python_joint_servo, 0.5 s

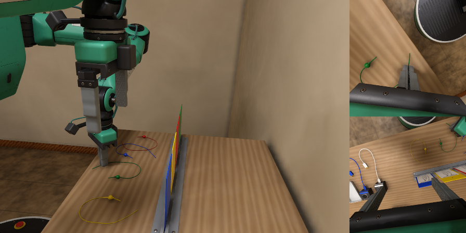R joints 103 44 -89 98 101 -98 55, 594 -224 296, 0 0 -100, 0 100 0, 110. L joints 86 23 -111 113 78 -71 140, 450 38 12, 0 0 -100, -73 68 0, 2. Torso joints 619. Camera 769 -623 465, -14 91 -38, 99 17 4
right.servo_j([1.801, 0.764, -1.554, 1.714, 1.760, -1.719, 0.966])
right.gripper.move(0.110)
left.servo_j([1.509, 0.394, -1.939, 1.972, 1.355, -1.237, 2.448])
left.gripper.move(0.002)
torso.move(0.619)

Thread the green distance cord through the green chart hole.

right.servo_j([1.803, 0.763, -1.553, 1.713, 1.761, -1.722, 0.966])
left.servo_j([1.659, 0.431, -1.842, 2.041, 1.535, -1.326, 2.244])
left.gripper.move(0.005)
torso.move(0.617)
